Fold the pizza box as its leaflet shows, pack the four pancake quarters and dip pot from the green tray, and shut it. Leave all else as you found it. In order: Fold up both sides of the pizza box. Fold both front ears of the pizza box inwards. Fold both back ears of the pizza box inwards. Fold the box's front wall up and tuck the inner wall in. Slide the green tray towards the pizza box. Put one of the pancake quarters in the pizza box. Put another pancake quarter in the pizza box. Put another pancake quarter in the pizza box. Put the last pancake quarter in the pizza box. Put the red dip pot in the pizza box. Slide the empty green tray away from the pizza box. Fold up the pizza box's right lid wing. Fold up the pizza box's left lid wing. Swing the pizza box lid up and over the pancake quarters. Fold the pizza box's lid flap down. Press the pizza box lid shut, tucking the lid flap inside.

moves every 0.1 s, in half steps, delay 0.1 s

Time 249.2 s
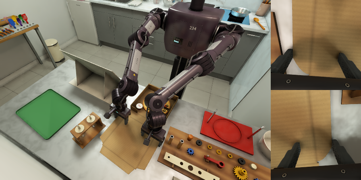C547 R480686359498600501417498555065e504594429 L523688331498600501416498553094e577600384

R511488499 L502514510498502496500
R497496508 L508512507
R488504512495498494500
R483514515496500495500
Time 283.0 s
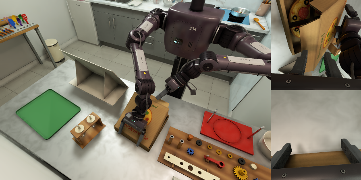C547 R492678327467580450416500554103e500596431 L531646371434573481456442431034e649589364

L499498503
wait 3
R499500503 L497504499
R498500501 L493510494502500499500
L496518495500500500500
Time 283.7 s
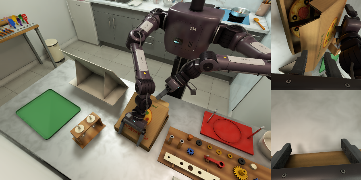C547 R492678327467580450416500554103e500596431 L530646371434573481456442431034e649589364

L498522501496500502500
L500520500495500503500e501508502
L498516496493500503500e502508499
L496516495493500503500e498508501
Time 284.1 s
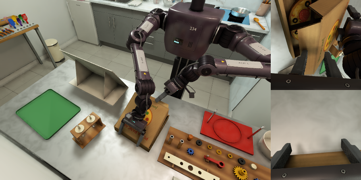C547 R492679326467580450416500554103e500596431 L530651370433572480457441432034e649591364

L495516494493498503500
L493512490493498503500
L491510489493500503500
L490508487
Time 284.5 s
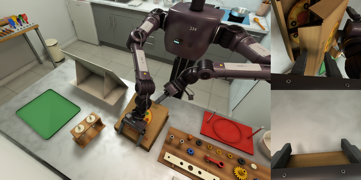C547 R492678326467580449416500554104e500596431 L529654369432569477458437435034e649593364

R503500507 L490508487495498504500
L490506487
L491504489495500503500
hold
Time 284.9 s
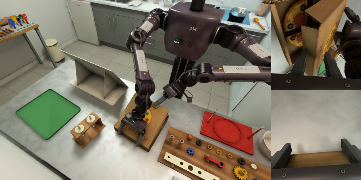C547 R492678326467580449416500554103e500596431 L528656366430567475459435436034e649594364

hold
L497498497
hold
L497500499498498501492
L499508503
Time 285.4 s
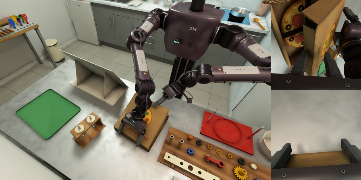C547 R492678326467579449416500554103e500596431 L527656366430567475459434437034e649594364

L503516507
L504520509
L504522509
L503522507
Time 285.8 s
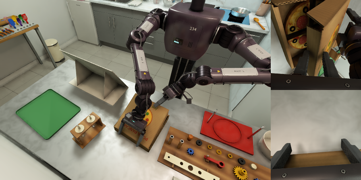C547 R492678326467580449416500554103e500596431 L528660367430566474460433437027e649596365

L503522507
L503522507
L503522507
L503526507
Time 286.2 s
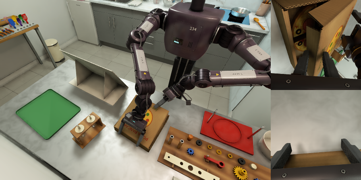C547 R492678326467580449416500554103e500596431 L529665369430566474460433437028e650599365

L503528505
L503524505
L500516504
L499514503
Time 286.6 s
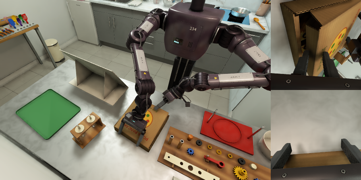C547 R492678327467580449416500554103e500596431 L530670370430566474460433437028e650601365

L499512503
hold
hold
hold
